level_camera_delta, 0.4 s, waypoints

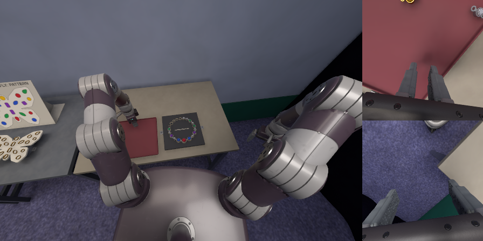R 417 652 284, -1 100 0, -87 0 49, 94. L -306 731 463, 1 100 0, -48 1 88, 24. Base. Camera 790, 0 83 55, 100 0 0

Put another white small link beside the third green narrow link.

L414502509499411501500
